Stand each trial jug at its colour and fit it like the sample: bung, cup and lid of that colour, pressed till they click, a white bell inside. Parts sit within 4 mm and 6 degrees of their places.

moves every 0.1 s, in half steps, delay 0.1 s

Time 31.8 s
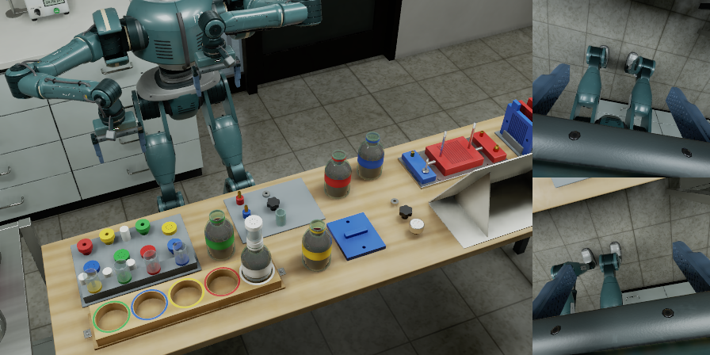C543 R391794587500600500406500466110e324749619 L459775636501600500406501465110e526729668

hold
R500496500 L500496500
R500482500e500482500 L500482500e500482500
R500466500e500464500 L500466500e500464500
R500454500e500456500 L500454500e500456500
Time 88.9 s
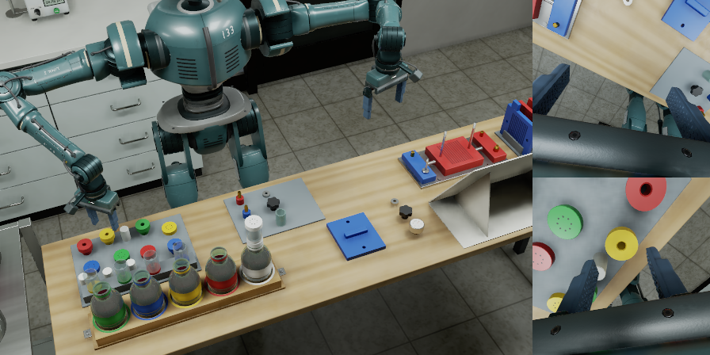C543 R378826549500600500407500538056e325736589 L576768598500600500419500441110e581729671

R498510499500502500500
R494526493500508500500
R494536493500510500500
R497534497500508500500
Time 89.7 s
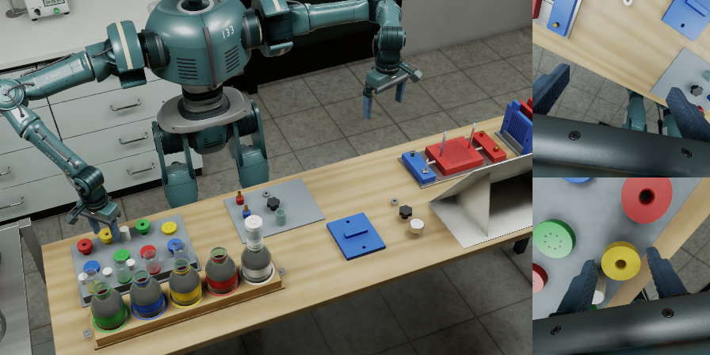C543 R377836548500600500410500544056e327739586 L576768598500600500419500441110e581729671

R500502500
hold
hold
R500500500500500500476
hold
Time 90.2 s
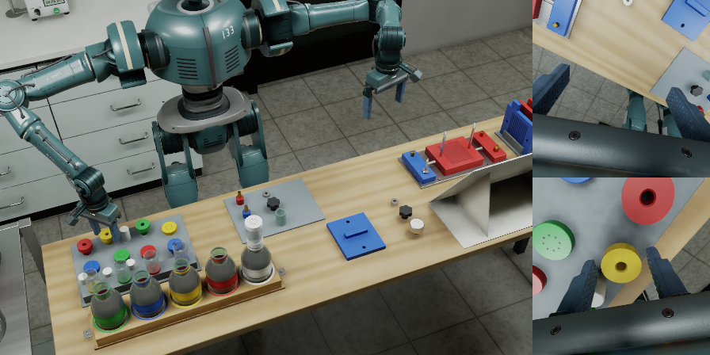C543 R377837548500600500410500544056e327740585 L576768598500600500419500441110e581729671

hold
hold
hold
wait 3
R508476490
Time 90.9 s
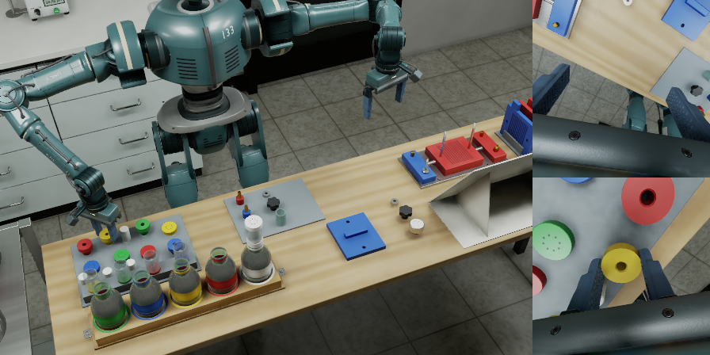C543 R377837548500600500410500544041e327740585 L576768598500600500419500441110e581729671

R518450474500498500500
R532434456500494500500
R547430444500494500500e522498461
R555432437500494500500
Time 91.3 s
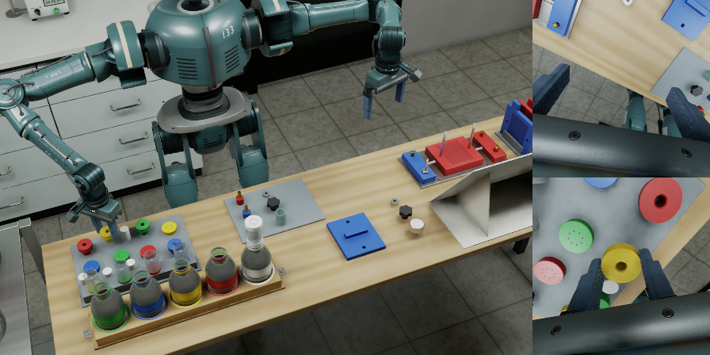C543 R381828543500600500409500542041e328739584 L576768598500600500419500441110e581729671

R559434434498494501500
R564440437500494500500
R568442438500494500500
R572446437500492500500
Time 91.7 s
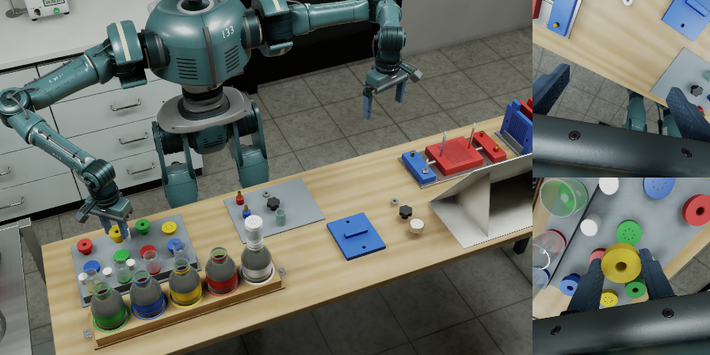C543 R393813529500600500407500538041e336739572 L576768598500600500419500441110e581729671

R577450440500492500500
R581454440500494500500
R584458442498494501500e579488441
R584464442498494501500
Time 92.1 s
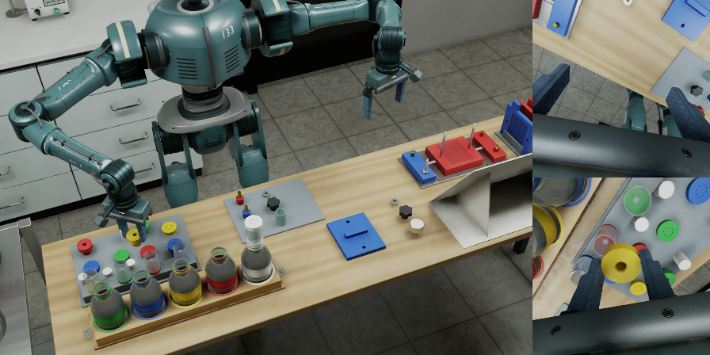C543 R412801514500600501405500532041e354739555 L576768598500600500419500441110e581729671

R584470442498494501500
R586478441499494498500
R580484445499494498500
R563494456
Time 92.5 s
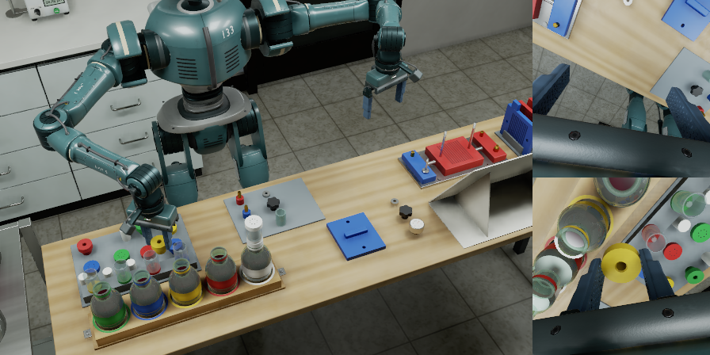C543 R428796503500600500404500528041e369738548 L576768598500600500419500441110e581729671

R543502467498496501500
R522504483
hold
hold
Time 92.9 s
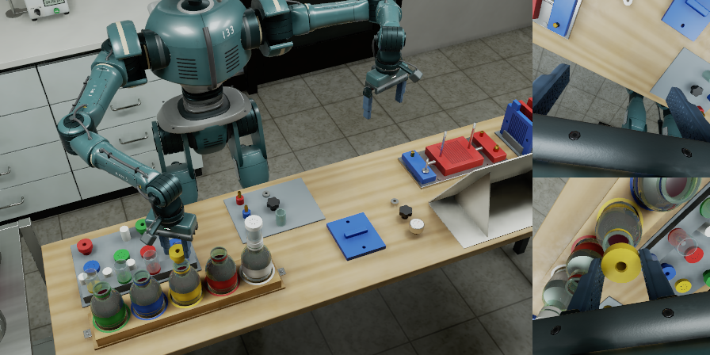C543 R439795496500600500403500525041e382738544 L576768598500600500419500441110e581729671

hold
R501508496
R502516493
R503520497
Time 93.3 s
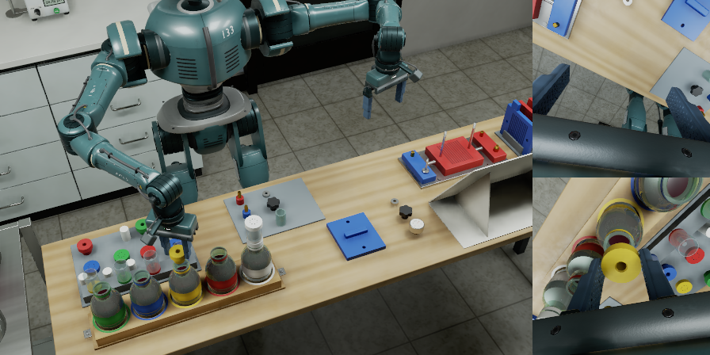C543 R439796495500600500403500526041e383739544 L576768598500600500419500441110e581729671

R502520499
R500522500
R500526500e499504502
R500530500
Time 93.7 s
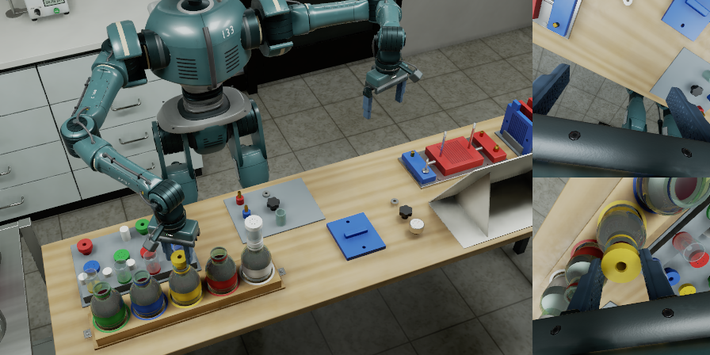C543 R439800495500600500403500526041e384740544 L576768598500600500419500441110e581729671

R500530500
R500530500
R498538501
R498540501
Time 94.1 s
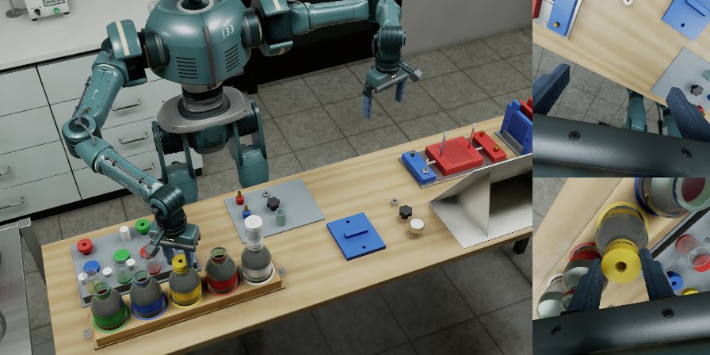C543 R439804495500600499403501526041e384742545 L575767599500600500419500441110e581729671

hold
hold
R498524501
R498512501
R500504500
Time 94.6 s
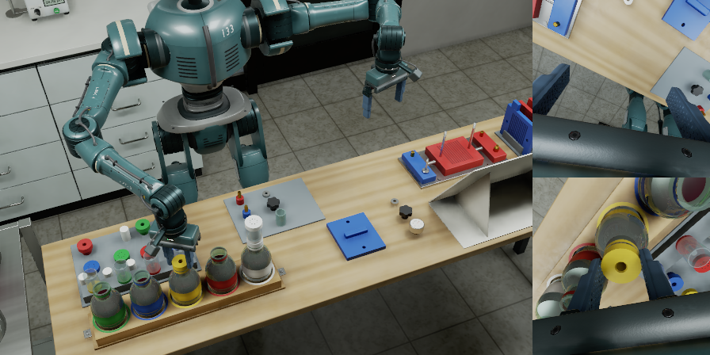C543 R439804495500600499403500525041e384742545 L576768598500600500419500441110e581729671

R500496500
R500494500
hold
hold
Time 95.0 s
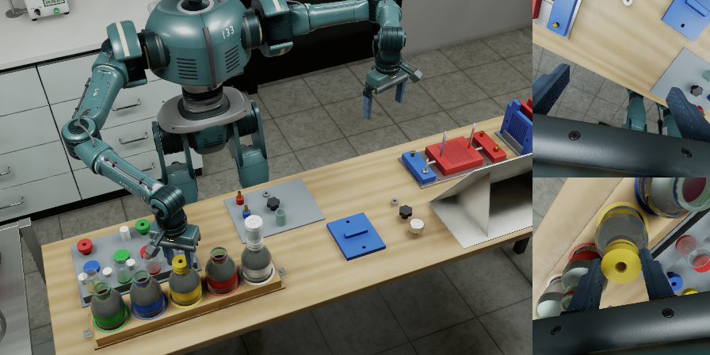C543 R439804495500600499403500525041e384742545 L576768598500600500419500441110e581729671

R501498502500500500500
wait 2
R500498500
R500500500500500500500
hold
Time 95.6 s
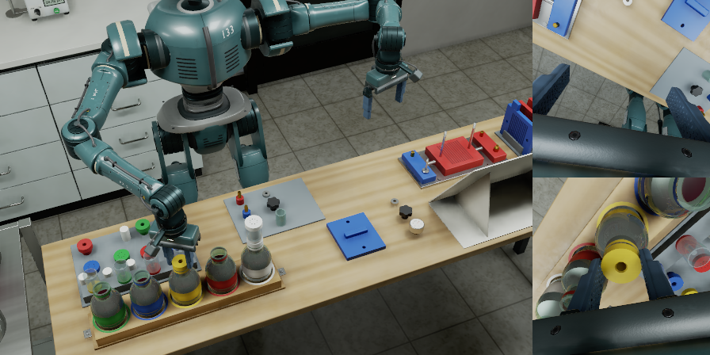C543 R439804495500600499403500525041e384742545 L576767598500600500419500441110e581729671

hold
hold
R500500500500500500510
R500500500500500500508
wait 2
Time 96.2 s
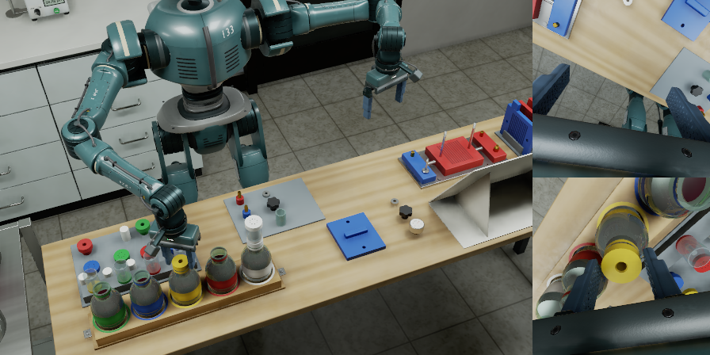C543 R439804495500600499403501525049e383742545 L576768598500600500419500441110e581729671

R500500500500500500506
R501486502
R499464504502500499505
R493462529
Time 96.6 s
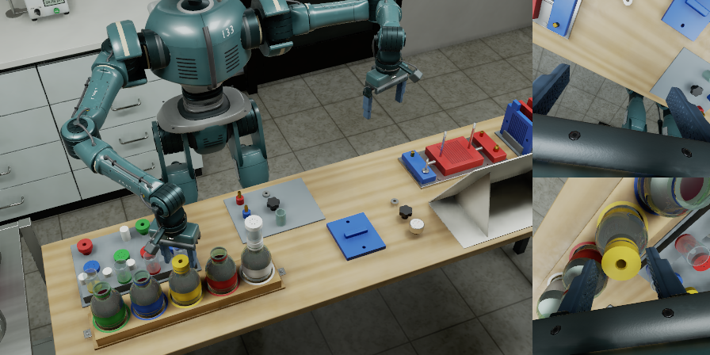C543 R439802495500600499403500525056e383741545 L576768598500600500419500441110e581729671

R488480561
R482502586
R480520601e435502520
R479536603e440510523
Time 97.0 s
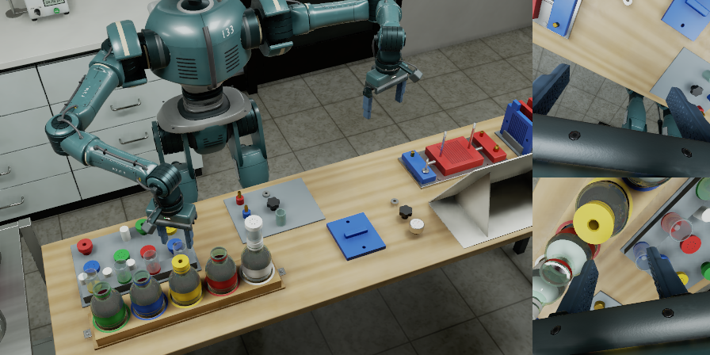C543 R436800512500600499403501525056e370740548 L576768598500600500419500441110e581729671

R479548599e452518521
R479564591
R478576579
R477586560
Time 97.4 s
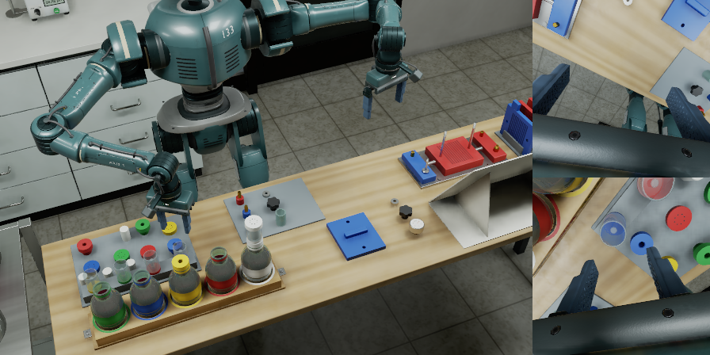C543 R431813532500600500403500526056e361745553 L576768598500600500419500441110e581729671

R476592540
R479584522
R488564508
R494538502
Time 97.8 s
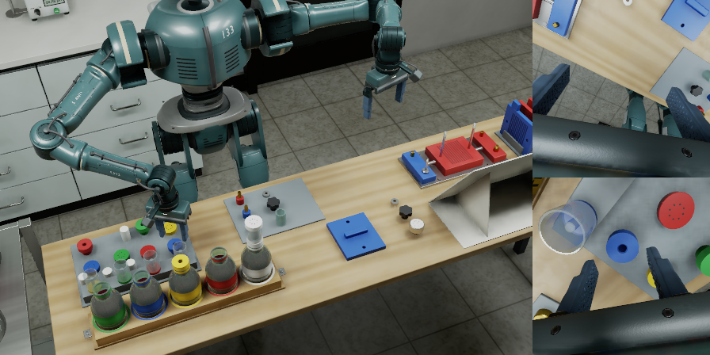C543 R427830537500600500403500526056e358752556 L576768598500600500419500441110e581729671

hold
R500502500
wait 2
R501506498
R501516496
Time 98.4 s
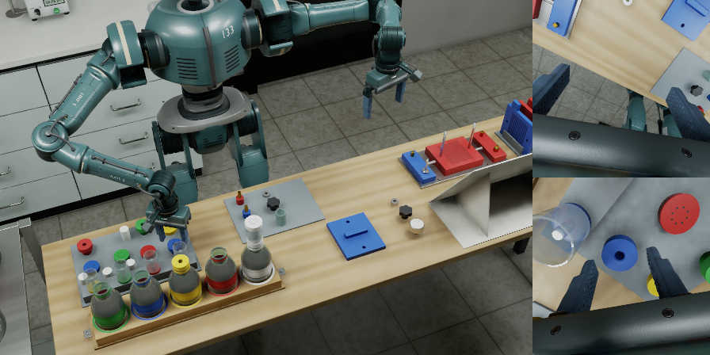C543 R427832538500600500403500525056e359753556 L576768598500600500419500441110e581729671

R501522496e509502495
R501522498
R499514498
hold
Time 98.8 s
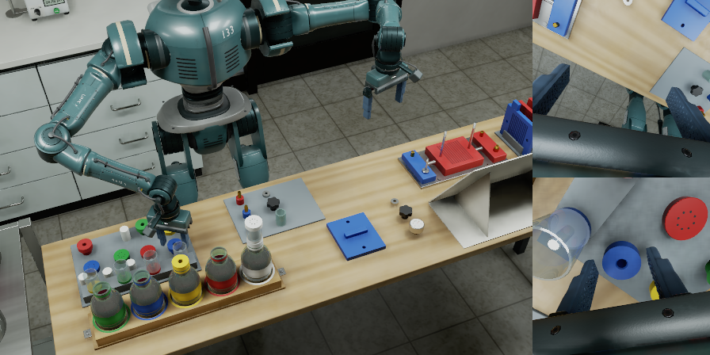C543 R427836537500600500403500525056e360754555 L576768598500600500419500441110e581729671

R500502500
R500500500500500500476
hold
hold
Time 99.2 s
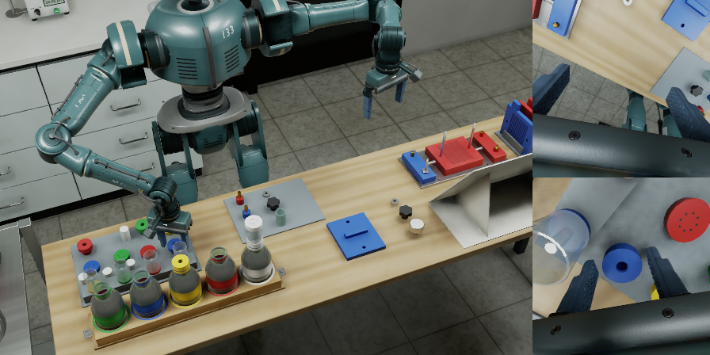C543 R427837537500600500403500525053e360754555 L576768598500600500419500441110e581729671

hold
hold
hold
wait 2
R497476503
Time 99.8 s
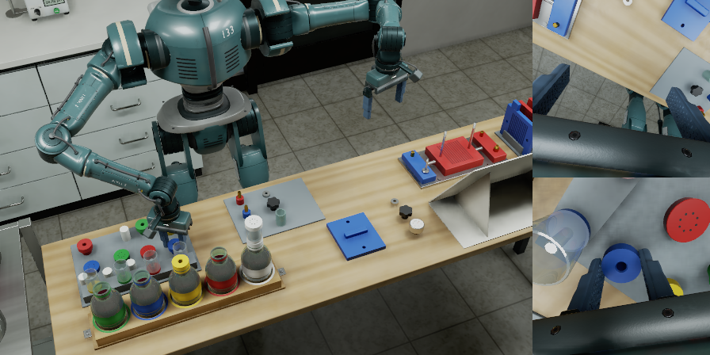C543 R427837537500600500403500525040e360754555 L576768598500600500419500441110e581729671

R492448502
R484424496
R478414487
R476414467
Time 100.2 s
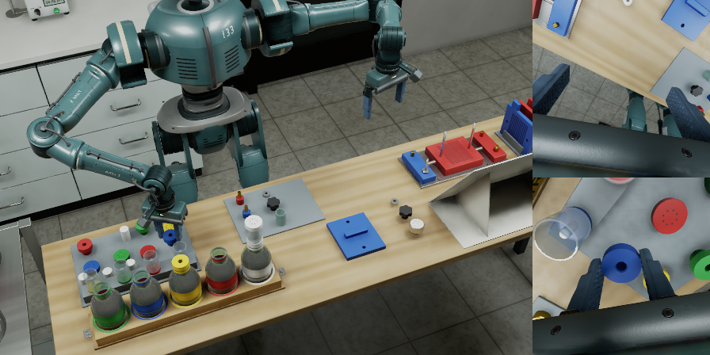C543 R424822536501600500403501526041e355748557 L576768598500600500419500441110e581729671

R477422446
R481432431
R485440421e509470489
R488448418
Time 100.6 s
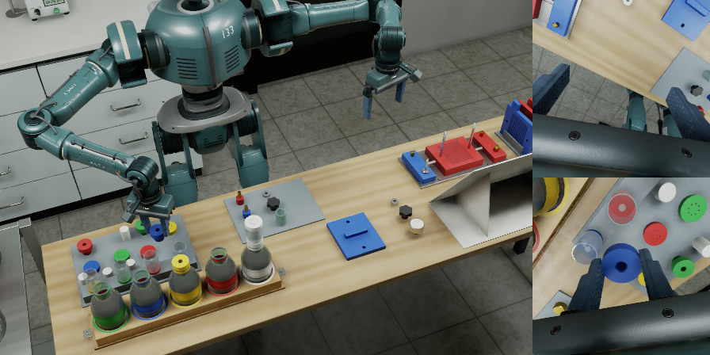C543 R420807522501600500403501525040e354741556 L576768598500600500419500441110e581729671

R489450414
R488456410
R490464410
R492474409
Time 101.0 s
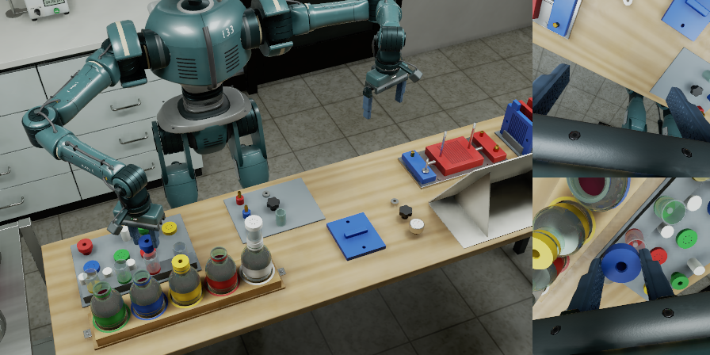C543 R417797503501600501403501525040e361738552 L576768598500600500419500441110e581729671

R493484415
R496494433
R497500453
R499502475
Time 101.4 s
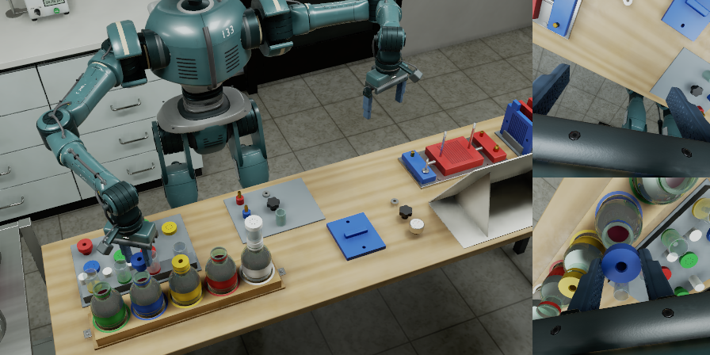C543 R416795488501600500403501525040e371738547 L576768598500600500419500441110e581729671

R500500492
hold
hold
R499514498
R498526499
